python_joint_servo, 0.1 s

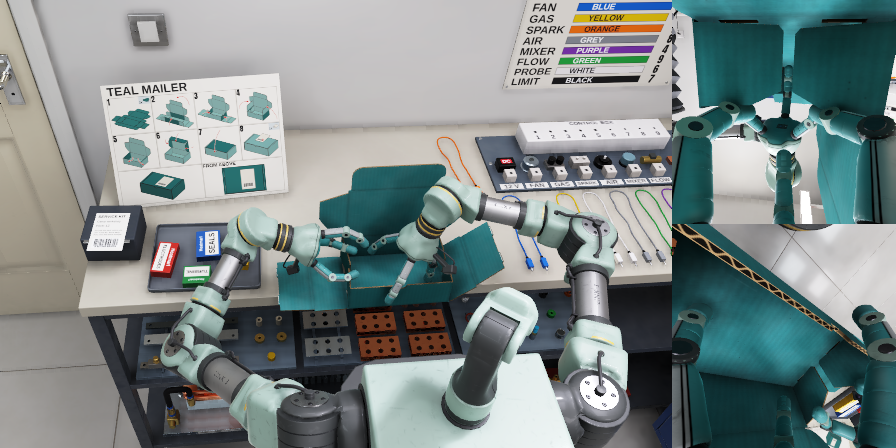R joints 90 26 -87 98 -108 90 127, 491 -14 863, -3 33 -94, -12 93 33, 142, tips 0 -82 146, 69 41 147, -71 41 146. L joints 53 37 -40 88 -84 88 35, 511 82 914, -10 -95 -31, 85 7 -51, 62, tips 0 37 146, 33 -22 147, -35 -21 146. Torso joints 245. Base. Camera -382 265 1977, 68 -10 -73, -10 -99 4
right.servo_j([1.568, 0.448, -1.511, 1.707, -1.892, 1.569, 2.224])
right.gripper.move(0.142)
right.move_thumb(0.000, -0.082, 0.146)
right.move_index(0.069, 0.041, 0.147)
right.move_middle(-0.071, 0.041, 0.146)
left.servo_j([0.918, 0.654, -0.705, 1.542, -1.469, 1.532, 0.618])
left.gripper.move(0.062)
left.move_thumb(0.000, 0.037, 0.146)
left.move_index(0.033, -0.022, 0.147)
left.move_middle(-0.035, -0.021, 0.146)
torso.move(0.245)
base.move(0.000, 0.000, 0.000)

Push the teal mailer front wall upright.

right.servo_j([1.547, 0.458, -1.502, 1.707, -1.875, 1.553, 2.194])
right.move_thumb(0.000, -0.081, 0.147)
right.move_index(0.070, 0.041, 0.146)
left.servo_j([0.932, 0.629, -0.732, 1.496, -1.471, 1.564, 0.568])
left.gripper.move(0.066)
left.move_thumb(0.000, 0.043, 0.146)
left.move_index(0.035, -0.020, 0.146)
left.move_middle(-0.035, -0.021, 0.147)
